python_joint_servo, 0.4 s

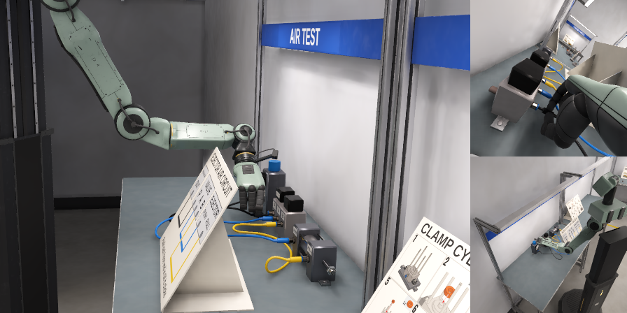R joints -37 22 65 -44 -92 102, 599 192 39, 12 -9 -99, 43 -89 13, 0, tips 22 43 128, 25 67 131, 8 54 76, -13 52 67. Torso joints 830. Base. Camera 1143 -1322 565, -37 91 -21, 92 38 3
arm.servo_j([-0.638, 0.386, 1.136, -0.774, -1.613, 1.778])
arm.gripper.move(0.000)
arm.move_thumb(0.022, 0.043, 0.128)
arm.move_index(0.025, 0.067, 0.131)
arm.move_middle(0.008, 0.054, 0.076)
arm.move_ring(-0.013, 0.052, 0.067)
torso.move(0.830)
base.move(0.000, 0.000, 0.000)

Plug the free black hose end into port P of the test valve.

arm.servo_j([-0.640, 0.360, 1.181, -0.774, -1.624, 1.766])
arm.move_thumb(0.025, 0.063, 0.118)
arm.move_index(0.030, 0.045, 0.114)
